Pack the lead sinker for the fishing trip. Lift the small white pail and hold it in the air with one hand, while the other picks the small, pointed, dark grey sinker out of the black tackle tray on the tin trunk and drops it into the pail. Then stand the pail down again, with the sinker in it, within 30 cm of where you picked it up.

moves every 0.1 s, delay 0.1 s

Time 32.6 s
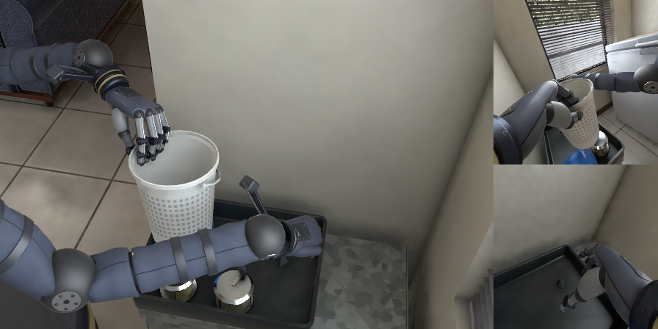C544 R522713416484591537592500539072t515488623i515606623m506543575r490540566l478539559e432670363 L451664425515578440422547542000t515461624i522445625m504450623r488450622l474441608e358664497

hold
hold
hold
hold
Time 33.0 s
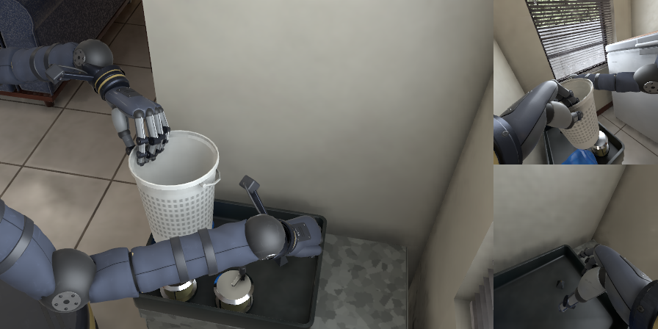C544 R522713416484591537592500539072t515488623i515606623m506543575r490540566l478539559e432670363 L451664425515578440422547542000t515461624i522445625m504450623r488450622l474441608e358664497

hold
hold
hold
hold
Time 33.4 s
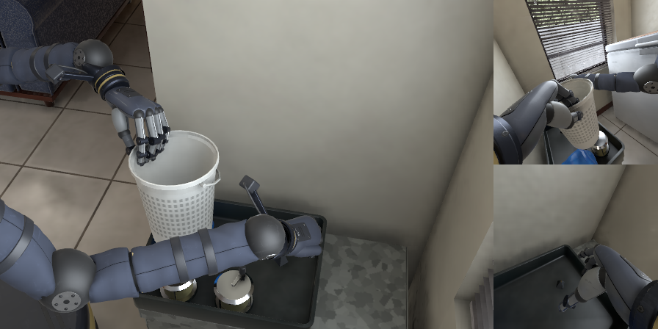C544 R522713416484591537592500539072t515488623i515606623m506543575r490540566l478539559e432670363 L451664425515578440422547542000t515461624i522445625m504450623r488450622l474441608e358664497

hold
hold
R499504502t500501500i500496501
R498509504500499500500t500509501i500483502
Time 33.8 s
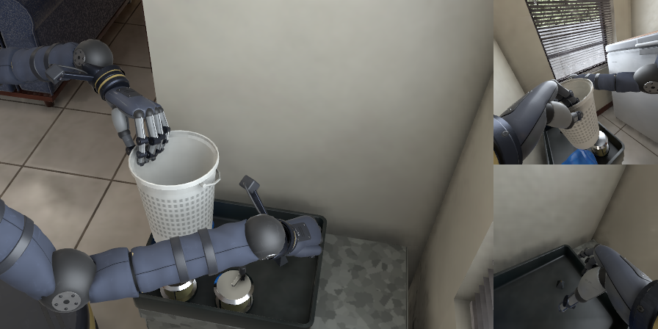C544 R522713416484591537592500539072t515488623i515606623m506543575r490540566l478539559e432670364 L451664425515578440422547542000t515461624i522445625m504450623r488450622l474441608e358664497

R496516507500498499500t500512501i500482502
R495522509499498499500t500515501i500485501
R495524509499498499500t500513500i500488500
R497523507500498499500t500513500i500489500
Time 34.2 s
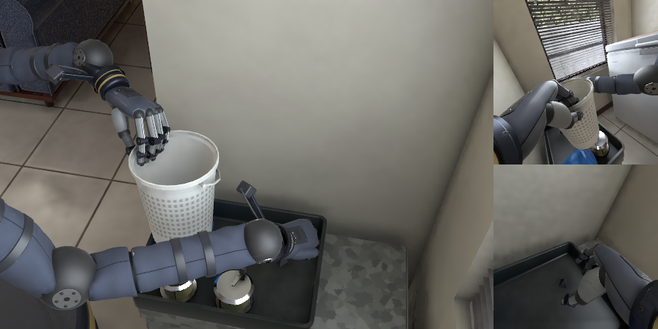C544 R520719419484592537591499541051t515500624i515588626m506543575r490540566l478539559e431670365 L451664425515578440422547542000t515461624i522445625m504450623r488450622l474441608e358664497

R498521505500498499500t500513500i500489500
R498519504t500512500i500495500
R499517502t500505500
R499515501t501505500i501491499m500500499r500501499
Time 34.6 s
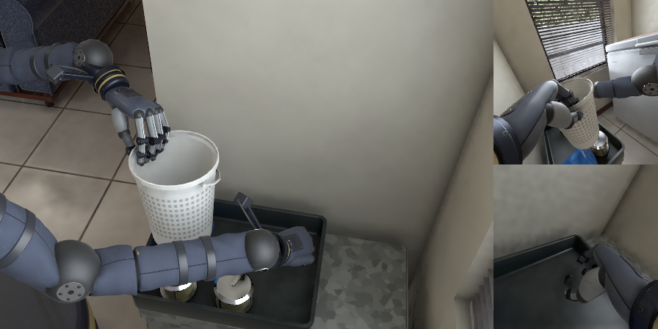C544 R519730422484592536590499544028t515517624i515576626m506543575r490540566l478539559e432669368 L451664425515578440422547542000t515461624i522445625m504450623r488450622l474441608e358664497

R500512500t501500500i500497500r500501500
R500510501t500503500i500496500
Rt501514497i501488497m500500498r500500498l501500498
Rt500502500i500502500m500500501r500500501l501500500
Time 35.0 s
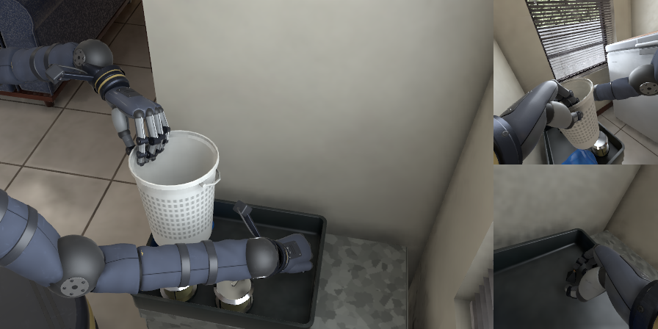C544 R519735422484592536590499544023t515519624i515571625m506543574r490541566l478539559e434668370 L451664425515578440422547542000t515461624i522445625m504450623r488450622l474441608e358664497

Rm500500501r500500501
hold
Rt499502500i499497500
Rt500505500i500495500
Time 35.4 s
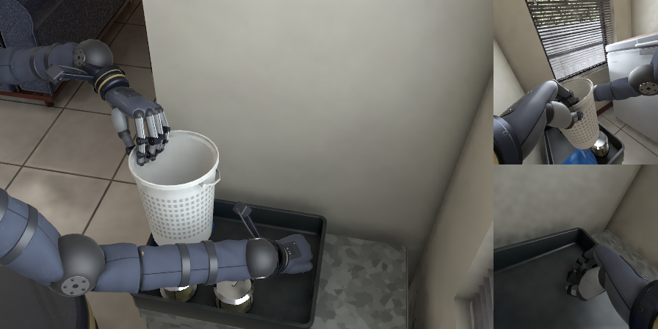C544 R519735422484592536590498544021t515521624i516573625m506543574r490541566l479539559e433668369 L451664425515578440422547542000t515461624i522445625m504450623r488450622l474441608e358664497

Ri500495500 Li498516493m500507496l499500501
Rt500504500i500495500
Rt500503500i500495500
Rt500503500i500495500 Li500517492l500502500
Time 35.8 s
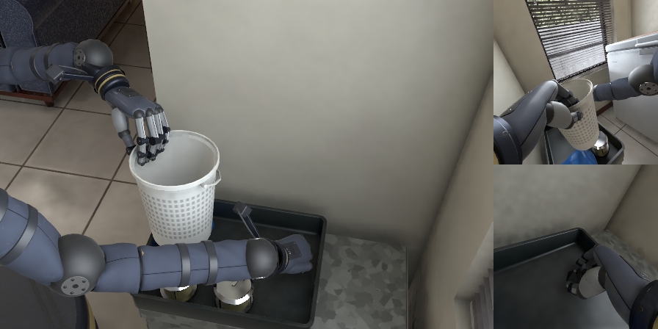C544 R519735422484592536590498544013t515527624i515567625m506543574r490541566l479539559e433669369 L451664425515578440422547542000t514461624i519445625m503451623r488450622l473440609e358664497

Rt500504500i500495500
Rt500504500i500495500
Ri500495500
Rt500504500i501494500
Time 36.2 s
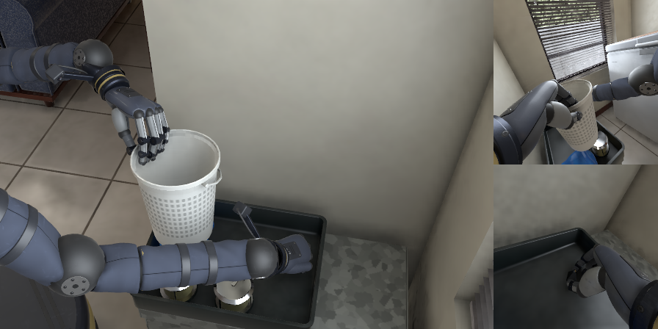C544 R519735422484592536590498544007t515530624i515562626m506543574r490541566l479539559e433669369 L451664425515578440422547542000t513461624i518445625m503451623r488450622l473441609e358664497

Rt500501500i501498500 Lt495476489i502518492l500502499
Rt501511497i502488496m500500498r500500498l500500499
Rt502522492i504478490m500500497r500500497l500500497
R499501500t503529488i505472486 Ll499500500
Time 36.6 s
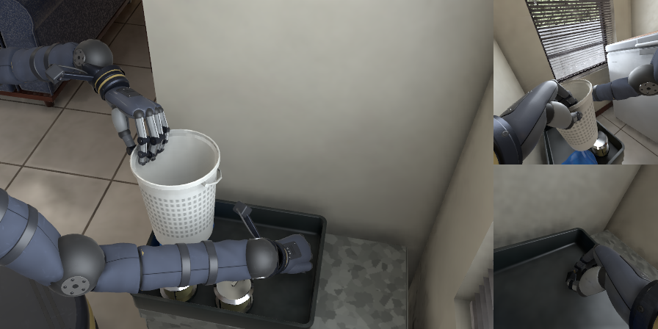C544 R519735422484592536590498544005t515531625i516559626m506543574r490541566l479539559e433668369 L451664425515578440422547542000t513461624i518445625m503451623r488450622l473442609e358664497

Rm500500497r500500497
R500500500t504529488i500472486m500500497r500500497l501501498
Rm500500497l501501498
Ri505473487m500500497r499500497l501501498
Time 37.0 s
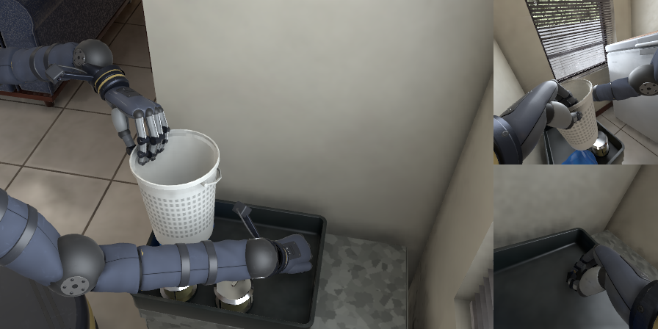C544 R519735422484592536590499544002t514533624i517558625m506543570r491541562l479540556e433668369 L451664425515578440422547542000t513461624i518445625m503451623r488450622l473441609e358664497

Rm500500497r499500497l500500498
hold
Rt505529488m500500497r500501497l500500498 Lt496476489i501517492r499501500l498500500
hold
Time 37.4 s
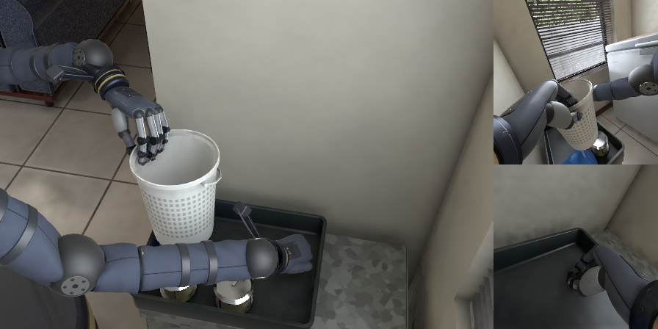C544 R519735422484592536590498544002t515533624i516558625m506543567r490540559l479540553e433668369 L451664425515578440422547542000t513461624i518445625m503451623r488450622l473441609e358664497

hold
R500494500m500501498r500501499l500501499 Li503519491l499501500
R500485500
R501472498
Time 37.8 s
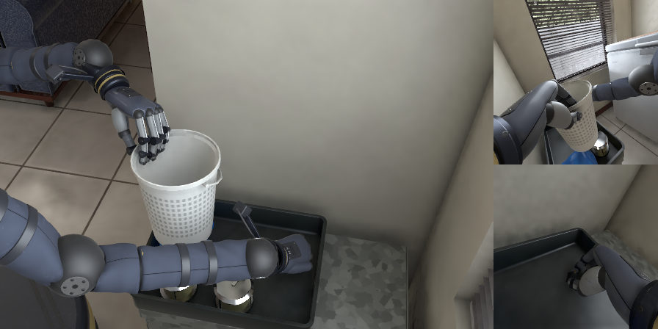C544 R519733422484592536590499544003t515533624i516558625m506544564r490542557l478541552e433669369 L451664425515578440422547542000t514461624i519445625m503451623r487451622l472441609e358664497

R502460496t505529488m500501499r500501499l500501499 Li499514494r501500500
R504452491 Lt495474488i498510496
R505448487
R503446487501498499500 Li499512495r500502499
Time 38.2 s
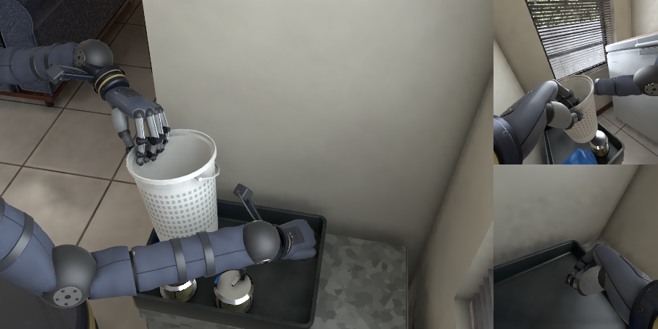C544 R520716419485592536590498543000t516537623i516554624m507545563r490542556l478542551e432670363 L451664425515578440422547542000t514462624i521446625m503451623r488450622l473441609e358664497

R499444492503495498500 Li499514494r500504498
R493444497504492497500t505526488i505475488e504497492
R489444502505491496500
R486445504506490495500
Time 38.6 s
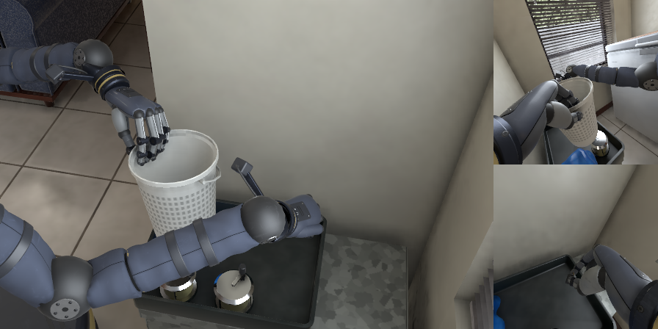C544 R519695416485592538587494549000t516537623i516554625m507545563r490543556l478542551e433669359 L451664425515578440422547542000t514462624i520446625m503451623r487451622l472441609e358664497

R485445505506489495500 Li500515493r500501499l498501500
R485445505506489495500
R486445505506489495500
R484446505506489495500 Li499513494r501503499l499502500
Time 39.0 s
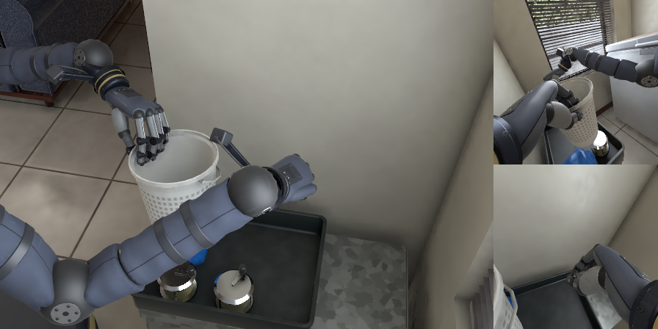C544 R512669418487589544577481561000t516537623i516554625m507545563r490543556l478542551e436667357 L451664425515578440422547542000t514462624i521446625m503451623r487450622l472441609e358664497

R481447505506489495500
R473453504506488495500e505496503
R463461503507487495500
R453474502507487495500
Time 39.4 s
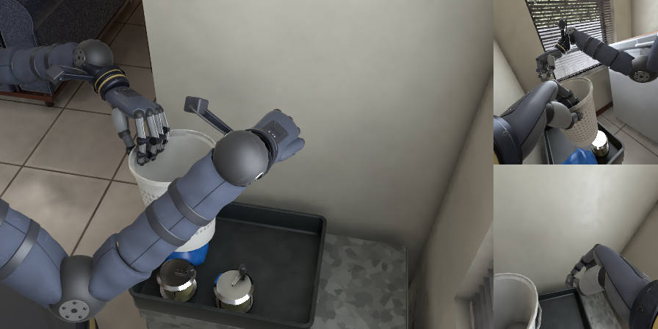C544 R502648420486586549563470571000t516537623i516554625m507545563r490543556l478542551e438665357 L451664425515578440422547542000t514462624i521446625m503451623r488451622l472442609e358664497

R447486500507488495500
R445496498506489495500
R446504498506490495500 Li499514494r500501499l499502500
R455515499505491496500e463520496
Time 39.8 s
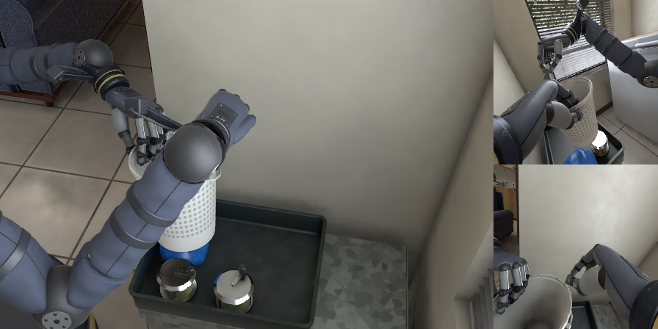C544 R480642420485583554548458577000t516537623i516554625m507545563r490543556l478542551e427672354 L451664425515578440422547542000t514462624i521446625m503451623r488451622l472442609e358664497

R467525500503493498500e462518498
R481531500502496499500 Lr500502499l500503499
R492531500
R498526500
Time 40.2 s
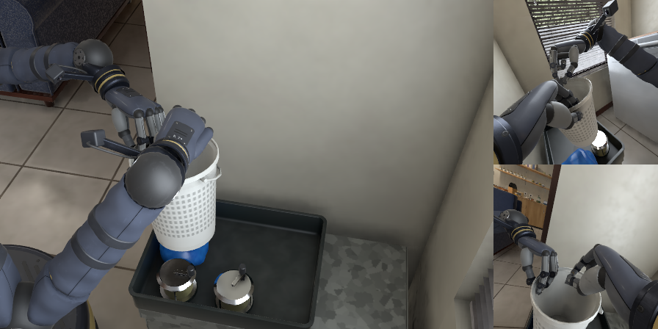C544 R468653420484581556540453579000t516537623i516554625m507545563r490543556l478542551e412679352 L451664425515578440422547542000t514462624i520445625m503451623r487451621l472443609e358664497

R500519500
R500510500
hold
hold
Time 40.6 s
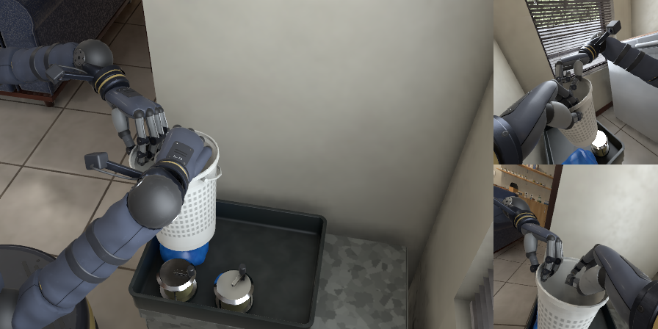C544 R468659420483581556540453579000t516537623i516554625m507545563r490543556l478542551e409679352 L451664425515578440422547542000t514462624i520445625m503451623r487451621l472444609e358664497

hold
Rt502520491i503484493
Rt502510498i501495499m500497511r500497503l501499501
Rt500488503i501522504m498506540r500495525l503493512
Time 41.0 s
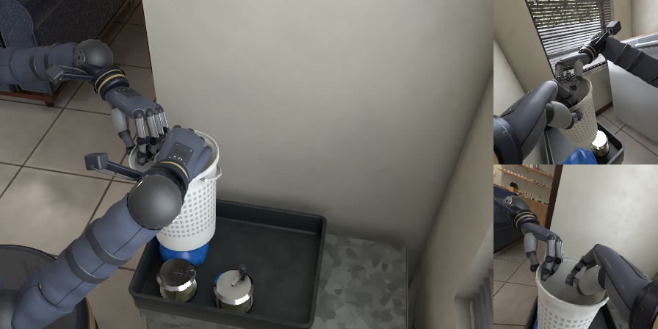C544 R468659420483581556540453579000t516537623i516555625m507545563r490543556l478542551e409679352 L451664425515578440422547542000t514462624i520445625m503451623r487451621l472444609e358664497

Rt498462503i503544501m497539559r497517557l502498538
Rt497453500i503540500m497556551r496552563l497528555
Rt499462497i504526497m499555524r496568541l489564541
Rt500481496i503514497r500553511l490561517 Li500515493r501500500l500501500
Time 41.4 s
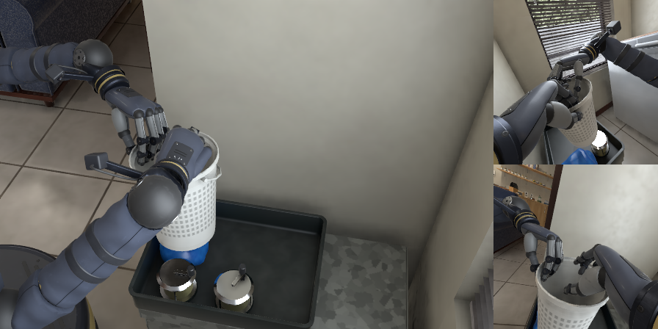C544 R468659420483581556540453579075t514500626i519596627m503584625r487568620l477548600e409679352 L451665425515578440422547542000t515462624i520445625m503452623r487452621l472444609e358664497

Rm501514499r501524498l497535498 Li500516493r501501499
Rt500497499r501508498l501512495
R500499500t500505501i500497500m500495500r500497499l502486503 Li498514494r500503499
R499496500t500504501i500496500m500495500l501500500
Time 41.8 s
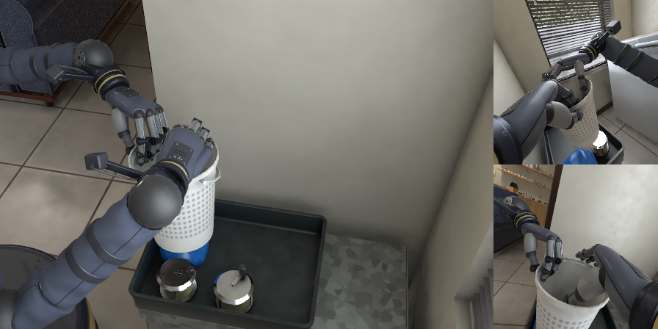C544 R468659420483581556540453579096t515488623i521604625m504606625r488606622l472599605e409679352 L451664425515578440422547542000t515462624i522446625m503451623r488451621l473443609e358664497

R499490500t500508501i500497500m500495500l500500501
R500483500t500506500m500495500r500495500l500499501
R500476499t500505500r500495500l500488503 Li499515493r501501499
R499469499t500505500i500506498m500495500r500494500l500495502e521493504
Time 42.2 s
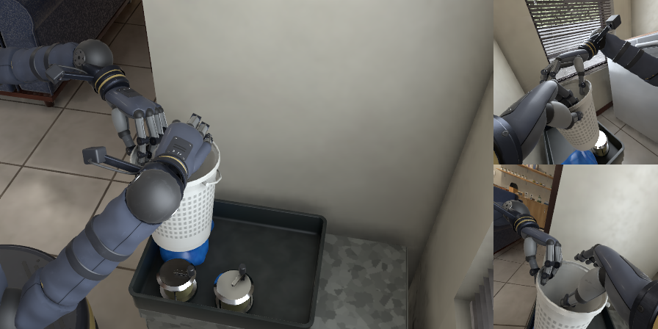C544 R468654420483581556540453579084t515497624i521595627m504598625r488599621l473592608e414678352 L451664425515578440422547542000t515462624i520445625m503451623r487452621l472444609e358664497

R494470493499500501500t500505500i500508498m500495500r500495500l500498500e519493501
R487477484t500505500i500508498m500495500r500495500e510495493 Li501517492r500502499
R483489476498500501500t500505500m500495500r500495500l500499499e498499486
R481500474497499501500t500505500m500495500r500495500l499501499e487502484
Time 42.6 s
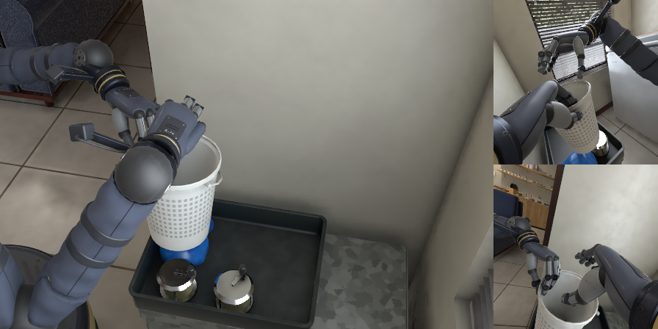C544 R464643415483582555540455579079t515503624i521602625m504592625r488593621l473584611e418676349 L451664425515578440422547542000t514461624i519445625m503451623r488452621l472444609e358665497

R483511478t500505500m500495500r500495500l499503498e480504485 Li500516493l501501500
R488518484498500501500t500505500m500495500r500495500l499504498e476506489
R493521491t500504500m500495500r500495500l499508498
R497520496t500504500m500495500r500495500l499508498
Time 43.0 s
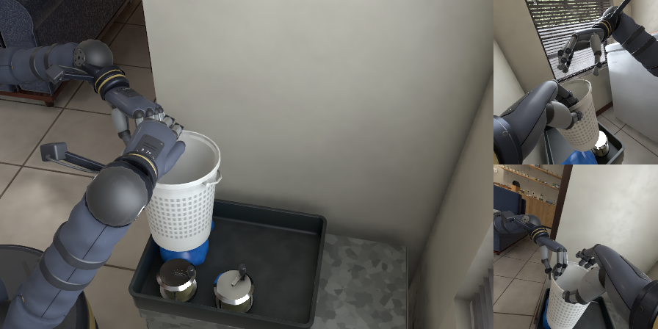C544 R458648407482583553541458581071t515508624i521603625m504586625r488587621l473583611e408678345 L451664425515578440422547542000t514461624i519445625m503451623r488452621l473444609e358664497

R499520499t500504500m500495500r500495500
R500519500t500504500m500495500r500495500
R500518501t500504500m500495500r500495500
R500518501t500504500m500495500r500495500
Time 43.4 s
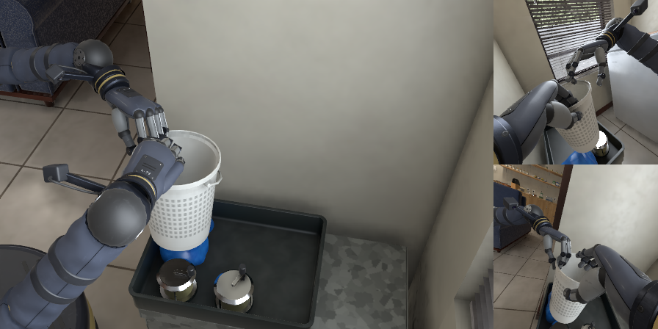C544 R457657406481583552541458581064t515513624i521603625m504580625r488580621l472590609e402680344 L451664425515578440422547542000t514461624i519445625m503451623r488452621l473444609e358664497

R500516501m500495500r500495500
R500511500t500503500m500495500r500495500
R500506500t500503500m500495500r500495500
Rm500495500r500495500
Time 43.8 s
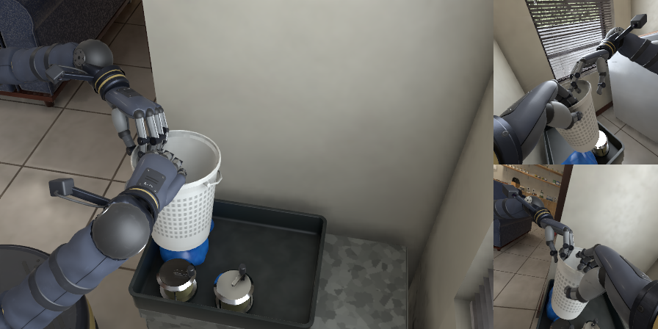C544 R458662406482583552541458581058t515516624i521603625m504575625r488575621l472590609e398680344 L451664425515578440422547542000t514461624i519445625m503451623r488452621l473444609e358664497

Rt500503500m500495500r500495500
Rm500495500r500495500
Rt500503500m500495500r500495500
Rt500503500m500495500r500495500
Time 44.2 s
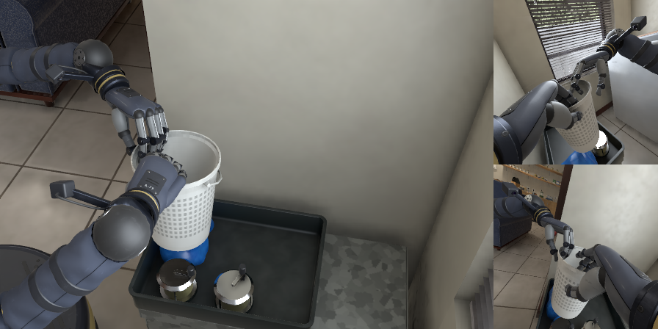C544 R458663406482583552541458581052t515519624i521603625m504569625r488569621l472590609e398680344 L451664425515578440422547542000t514461624i519445625m503451623r488452621l473444609e358664497

Rm500495500r500495500 Li501517493m502505497l499501500
Rt500503500m500495500r500495500
Rt500503500m500495500r500495500
Rt500503500m500495500r500495500 Li499514494m500504498l499502499
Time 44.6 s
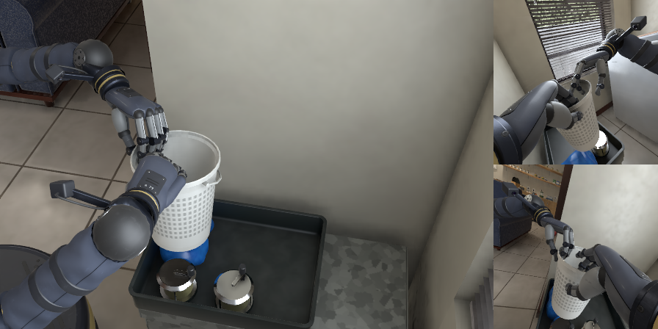C544 R458663406482583552541458581046t515522624i521603625m504563625r488563621l472590609e398680344 L451664425515578440422547542000t515462624i521445625m505451623r488452621l473444609e358664497

Rt500503500m500495500r500495500
Rt500503500m500495500r500495500
Rt500503500m500495500r500495500
Rt499503500m500495500r500495500
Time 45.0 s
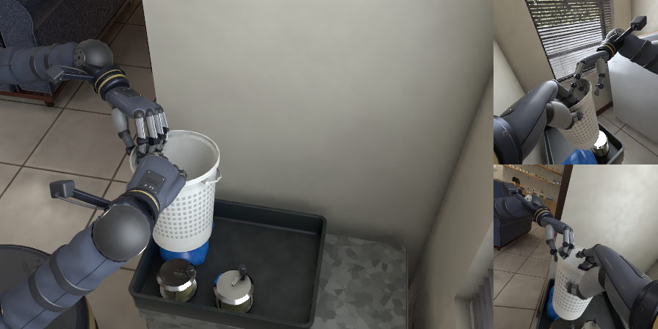C544 R458663406482583552541458581040t515525624i521603625m504556626r488557622l472590609e398680344 L451664425515578440422547542000t515462624i521445625m505451623r488452621l473445609e358664497

Rt499503500m500495500r500495500
Rt500504500
Rt500504500
hold
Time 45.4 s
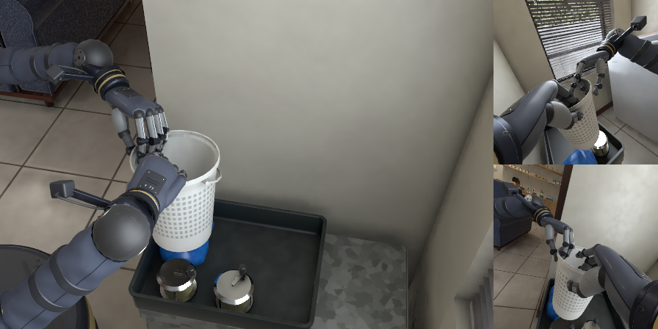C544 R458663406482583552541458581032t515530624i521603625m504550626r488551622l472590609e398680344 L451664425515578440422547542000t515462624i521445625m505451623r488452621l473445609e358664497

Rt500503500
Rt500504500 Lm500504497l500501500
hold
Rt500504500
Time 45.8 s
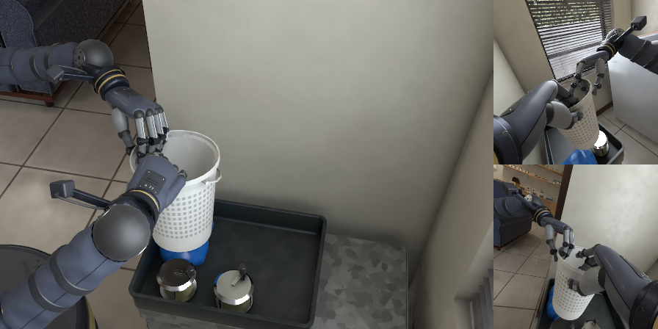C544 R458663406482583552541458581028t515534625i521603625m504550626r488551622l472590609e398680344 L451664425515578440422547542000t515462624i521445625m505451623r488452621l473444609e358664497

Rt500504500
Rt500504500
Rt500502499i500499500m500499499r499516501
Rt501509496i500495501m500497498r500521500
